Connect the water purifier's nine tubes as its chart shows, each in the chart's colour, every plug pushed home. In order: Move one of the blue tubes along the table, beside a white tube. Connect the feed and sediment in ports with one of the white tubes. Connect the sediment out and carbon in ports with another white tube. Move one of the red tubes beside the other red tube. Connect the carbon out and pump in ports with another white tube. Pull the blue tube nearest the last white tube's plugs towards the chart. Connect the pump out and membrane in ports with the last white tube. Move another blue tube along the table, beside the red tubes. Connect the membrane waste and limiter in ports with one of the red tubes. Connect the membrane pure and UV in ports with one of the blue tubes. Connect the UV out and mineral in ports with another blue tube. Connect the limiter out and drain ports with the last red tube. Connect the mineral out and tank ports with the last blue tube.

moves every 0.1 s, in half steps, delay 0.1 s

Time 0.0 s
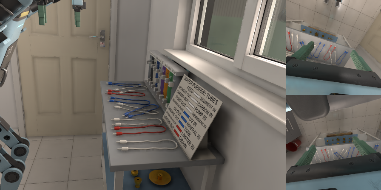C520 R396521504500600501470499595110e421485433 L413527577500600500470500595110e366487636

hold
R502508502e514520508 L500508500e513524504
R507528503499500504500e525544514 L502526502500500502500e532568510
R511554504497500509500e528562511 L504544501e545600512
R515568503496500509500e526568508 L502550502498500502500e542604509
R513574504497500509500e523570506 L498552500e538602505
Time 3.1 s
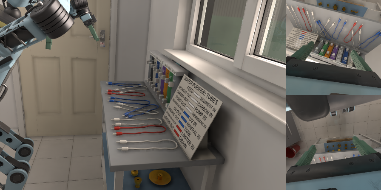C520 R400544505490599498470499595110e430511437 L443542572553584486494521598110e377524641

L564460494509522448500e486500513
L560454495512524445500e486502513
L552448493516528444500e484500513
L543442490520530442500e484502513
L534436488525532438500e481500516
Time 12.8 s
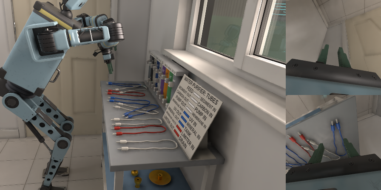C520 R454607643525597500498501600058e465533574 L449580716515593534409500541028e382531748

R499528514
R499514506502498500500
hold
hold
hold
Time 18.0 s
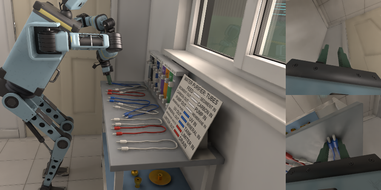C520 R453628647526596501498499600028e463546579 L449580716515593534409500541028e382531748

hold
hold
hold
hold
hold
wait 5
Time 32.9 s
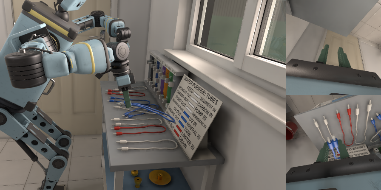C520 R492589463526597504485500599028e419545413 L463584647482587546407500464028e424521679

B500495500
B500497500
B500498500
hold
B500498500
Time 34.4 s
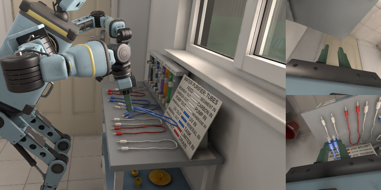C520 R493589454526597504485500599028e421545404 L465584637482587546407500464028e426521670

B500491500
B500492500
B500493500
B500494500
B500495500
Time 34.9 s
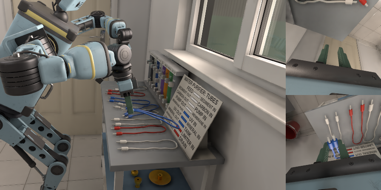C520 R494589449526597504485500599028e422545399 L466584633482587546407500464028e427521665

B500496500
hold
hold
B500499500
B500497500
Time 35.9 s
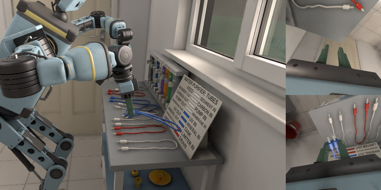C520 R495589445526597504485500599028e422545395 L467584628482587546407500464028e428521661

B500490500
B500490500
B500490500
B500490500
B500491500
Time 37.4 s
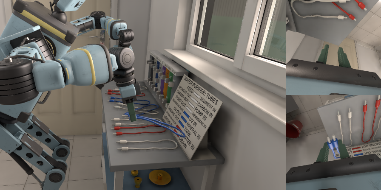C520 R497589434526597504485500599028e425545384 L469584618482587546407500464028e430521650

hold
hold
hold
hold
hold
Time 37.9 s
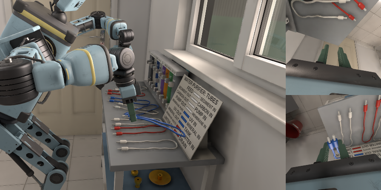C520 R497589434526597504485500599028e425545383 L469584618482587546407500464028e430521650

hold
hold
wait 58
R500516500
R500534500
R502560498
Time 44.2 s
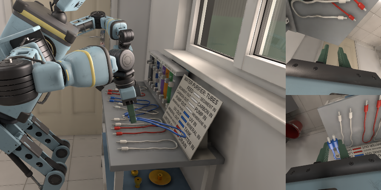C520 R497591434525597504485500599028e425545383 L469584618482587546407500464028e430521650

R502582498
R495592497
R489588498500498500500
R485582497
R483576497
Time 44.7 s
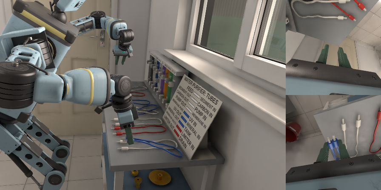C520 R496613434525597504484500599028e424547383 L469584618482587546407500464028e430521650

R485566497
R489552498
R494536499
R496520501
R498508500
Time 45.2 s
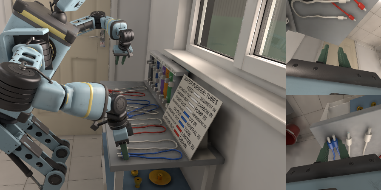C520 R494628433525597504485500599028e425549384 L469584618482587546407500464028e430521650

hold
hold
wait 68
R498506500500500500510
hold
R496504503 L502500498500498500500
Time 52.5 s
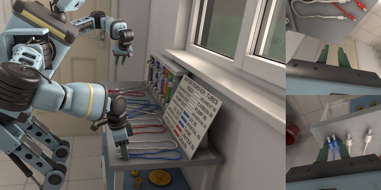C520 R494628432526596504485500599036e425549384 L469584618482587546407500464028e430521650

R498496502 L502502489498492500500
R499484504 L504504477496484499500
R501466504500502500490 L509506460495472497500e525484471
R500452510500508498500 L512508441493460495500e533478459
R501448526497522496500 L515508426493450495500e538494461
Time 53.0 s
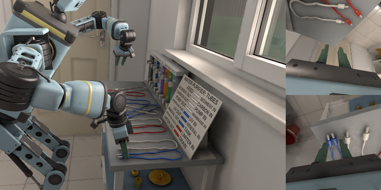C520 R493624433526597504485500599028e424548383 L470585613478588542412500453028e433520646

R502448544495538495500 L516510422491444494500e536502463
R501456561495550495500 L517512424491444494500
R501464571493558493500e599474539 L515512428493448493500
R500470577491564494500e623468561 L514510430494450491500
R503472581491568494500e631466582 L514510432494452491500
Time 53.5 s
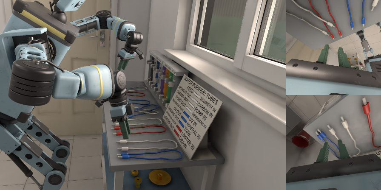C520 R493612446529595489522504597028e437545388 L474588593467592522445500417028e442519636

R499472584489572494500 L514512430496450491500
R500468591489578494500 L517508424496446491500e520512478
R499468598487582496500 L518510418496442491500
R500468602486584501500e592466646 L518512418498440488500e512508486
R498466602486584503500e567448646 L517512416500438488500e518492464
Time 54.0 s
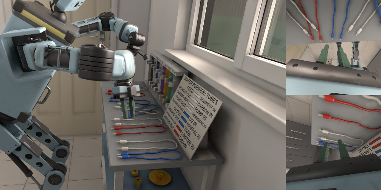C520 R493604470515591462579511560028e471537417 L477590572469595503491500400028e447521630

R498464602488584502500e544440640 L515512416502440489500
R499468596491580504500e527464617 L516510420502442489500
R499472584493570505500e517484594 L515508428502448489500
R498480567493556505500e507484570 L512508443503460493500
R500484545496538503500e503486548 L507504462503472495500
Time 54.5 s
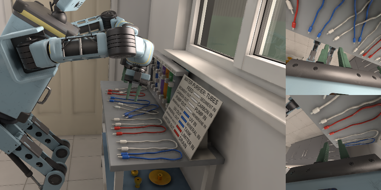C520 R493595496478586454597519489028e483527451 L482594551482598491544500410028e452519618

R501492526498522502500e500494522 L504502479502484498500
R500496510 L502502489500494498500
R500500502500502500500
hold
hold
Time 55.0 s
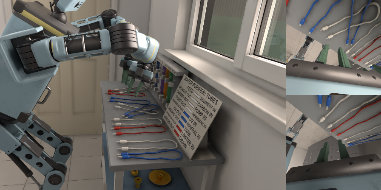C520 R493593503467584458593521469028e484525458 L483595545486598490556500417028e453517614

hold
B500503500
B500507500
R498500502 B500512500
B500516500
B500520500
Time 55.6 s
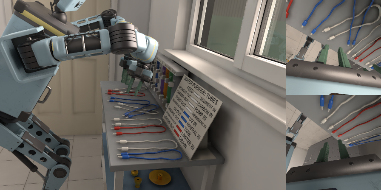C520 R493593506467585458593521470028e483525460 L482594548486598490556500417028e453517616

B500524500
B500527500
R500500502 B500530500
B500532500
B500534500
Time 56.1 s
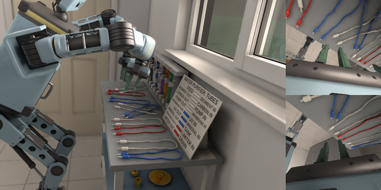C520 R490593520467585458593521470028e481525473 L479594562486598490556500417028e450517630

B500536500
B500537500
B500538500
B500538500
B500537500
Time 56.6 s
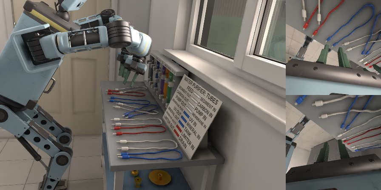C520 R486593540467585458593521470028e477525493 L475594582486598490556500417028e447517649

B500536500
B500535500
B500534500
B500532500
B500529500
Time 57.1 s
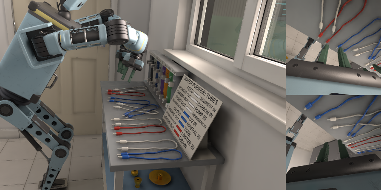C520 R482593559467585458593521470028e473525512 L472594601486598490556500417028e443517668

B500525500
B500521500
B500518500
B500514500
B500510501
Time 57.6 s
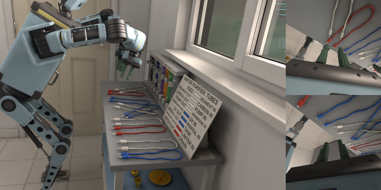C520 R480593571467585458593521470028e471525525 L470594613486598490556500417028e440517681

B500506501
hold
hold
L500512500498500502496
L498526500495500507500
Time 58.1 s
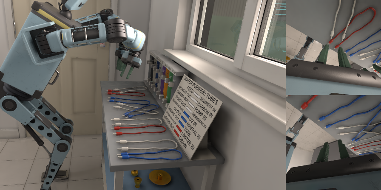C520 R480593573467585458593521470028e470525528 L469595615486598490556500417028e440517684

L496548503490500514500
L494566503486500521500
L495580505484500523500
L495584505484500523500
L492582503486500521500
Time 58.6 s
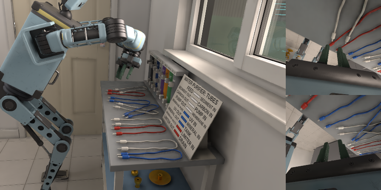C520 R480593573467585458593521470028e470525528 L468611616469593479556500417024e443531686

L494576503487500519500
L496564501492500512500
L498550500497500505500
L500532500
L500520500
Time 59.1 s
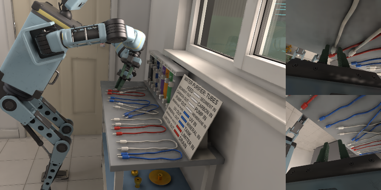C520 R480593573467585458593521470028e470525528 L467628616458587472556500417024e444549686

hold
hold
hold
L500510500
hold
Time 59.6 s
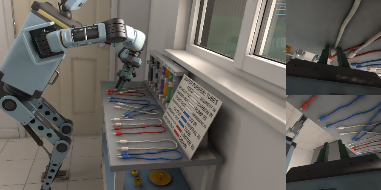C520 R480593573467585458593521470028e470525528 L467628616458586472556501417024e444550685

L500508500498500500495
L500504498
L503498493496500503500
L503496491495500505500
L499496494493500507500
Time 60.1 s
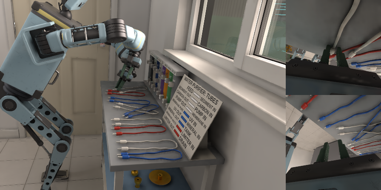C520 R480593573467585458593521470028e470525528 L467628616456585471556500417019e444551685

L499502496495500505500
L500508498497500505500
hold
L500506498500500500500
hold
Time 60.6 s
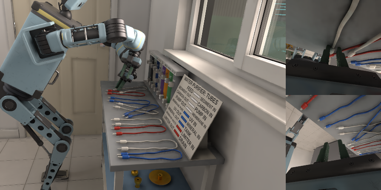C520 R480593573467585458593521470028e470525528 L467628615452582468556500417020e444553684

hold
L500506500500500498480
hold
hold
hold
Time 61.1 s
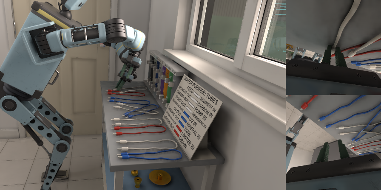C520 R480593573467585458593521470028e470525528 L466628616452582469555500417013e444553685

R501504504500502500500 L501502496
R498510513500506498500 L500494498
R495522527499512494500 L498480500497502496500
R489538549496520491500 L494462509490504492500
R486554568494528487500 L487456521476510482500
R482564582493534485500 L480458536458516469500e451488600
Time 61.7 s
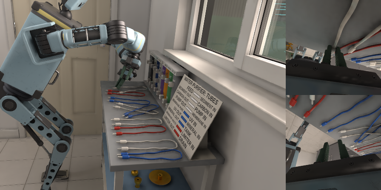C520 R479597579467585460590517461028e471528533 L466624616455583467554496416013e443551688

R483566584493536483500 L474464545447522463500
R484562578493534485500 L470470548442522462500
R486552566494528489500 L471478542446520469500
R490536545497520492500 L479486530460514479500
R496520523497510494500 L489492516475508488500
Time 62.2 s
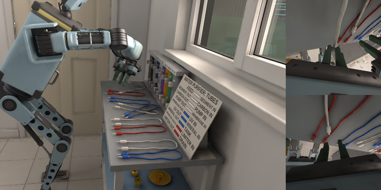C520 R474614600465586463575503434028e471538553 L459615626470571436530444423013e425555716

R499508508500504498500
hold
L500502500500500500500
hold
hold
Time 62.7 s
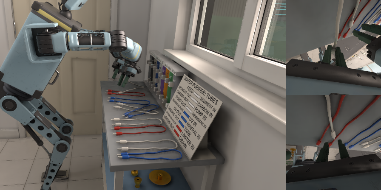C520 R474616603465586464572500430028e470540556 L458614628471565430524434429013e421558720

hold
hold
R499514496500504498493
R499530492500510498500e502508498
R498546490500510500500
R498552490500508500500
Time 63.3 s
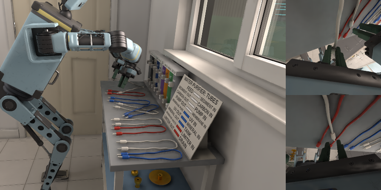C520 R474620602464587465569500428021e470541555 L458614629471565430524434429013e421558720

R497544494
R500528498
R500514500
hold
hold
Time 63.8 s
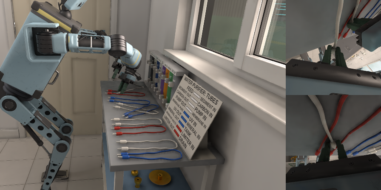C520 R473627601463587467567500425020e470546555 L457614628471565430524434429013e421558720

hold
hold
hold
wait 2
R500514500500500498479
hold
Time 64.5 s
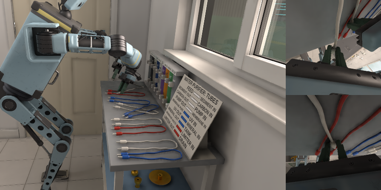C520 R473627601462586467567500425019e471546555 L458614628471565430524434429013e421558720

hold
hold
hold
R505506495 L501496506502508502500
R505498495 L499490514507518503500
R504478491498496498500 L496480525513534504500
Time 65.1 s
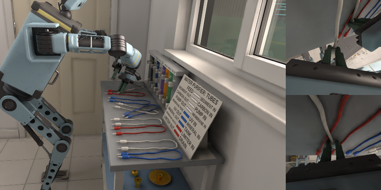C520 R473627602463587467567500426013e470546555 L457613630468566432522435427013e421558719

R500454488500490500500 L491470540521550502500
R496438478500476500500 L487460553529568501500
R494430465498462500500 L487456563534580498500e553438444
R494424454498450502500 L486452570537586491500
R492424447498442502500 L487450572536586485500
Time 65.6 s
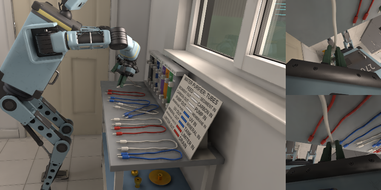C520 R472613595472587459582499442013e471536551 L455604643441577476475454415013e431548709

R490424443498438502500 L487450572533588480500e511420474
R492424443498436502500 L489450573530588476500e496392478
R495428448498436502500 L491450573526586473500e481400493
R496436458498436500500 L494454568521584472500e465438523
R505454485498432500500 L503462562514580475500e460464536
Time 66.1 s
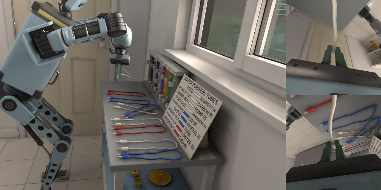C520 R470593580499587450600500498013e469519538 L453591662467586539412487454013e432525704

R517476517498428502500 L514470552507574481500e457474540
R530502553498422502500 L524478542502570489500
R541520580500418500500e501510549 L534484532501566496500
R546532595500418500500e501514551 L540488529500562498500
R547534599500418500500e501518549 L540490529500560498500
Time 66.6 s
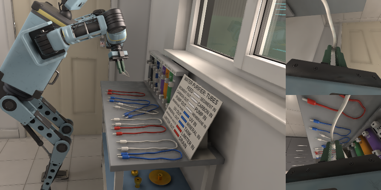C520 R478591592532586462576500565013e467515541 L459584674509586550402500519013e422519714

R547534601500416500500 L540492529500562500500
R549534601500416500500 L540490527502562500500
R550538597500422500500 L540490527500562498500
R553542588502430500500 L540490529500562498500e444510539
R559550577502444500500 L540490529500562500500
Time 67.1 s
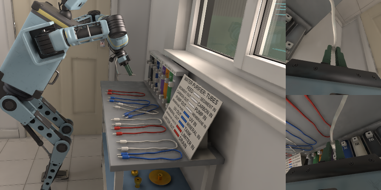C520 R491601618550586493512501599013e468522551 L470582682535587536428500570013e410521724

R562558562500460500500 L540490527500562500500
R562558548500474502500 L537490526500558500500
R557554536502484502500 L533492525502552498500
R545542522502492500500 L524494518502538498500
R529528515502496500500 L514496512500524500500
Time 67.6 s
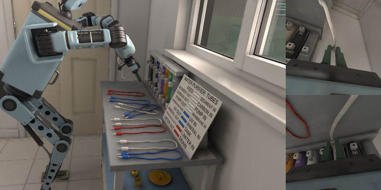C520 R507615632549587508483500598013e469535557 L480579689549586514473500596013e397526733

R516514507502498500500 L507498505500514500500
hold
hold
hold
L500500500
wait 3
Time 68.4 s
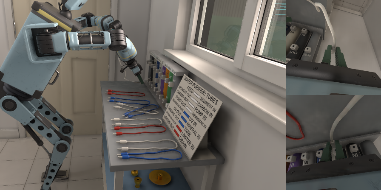C520 R509618633549586510481500598013e469539559 L481579690550586510481500598013e395528734

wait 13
R509502503500498502500
R517502505501496504500
R521502504
R521500502
R521500504
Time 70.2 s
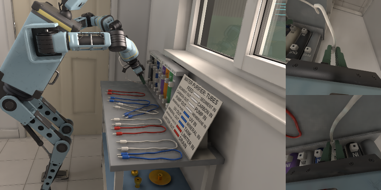C520 R513618634548587511480499598013e469541559 L481579689550586510481500598013e395528734

R519500505
R513500504
hold
hold
R511498502
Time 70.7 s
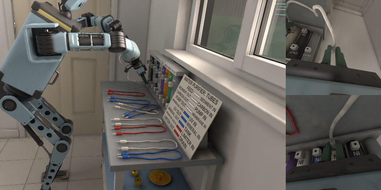C520 R516618634547588511480499598013e469542560 L481579689550586510481500598013e395528734

R519498505
R528498507
R530496507
R530498507
R519498505
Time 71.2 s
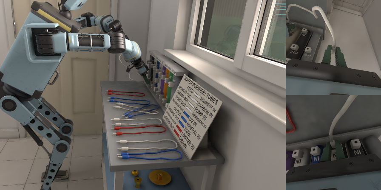C520 R519618635546588510480499598013e468544562 L481579689550586510481500598013e395528734

R511498502
R500498500
R498498500
R498498500
hold
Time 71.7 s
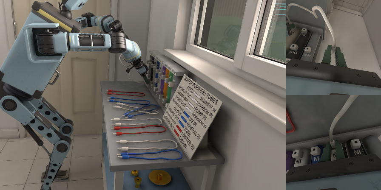C520 R519618635547587511480499598013e469543561 L481579690550586510481500598013e395528734

hold
R498498500500498500515
hold
hold
hold
hold
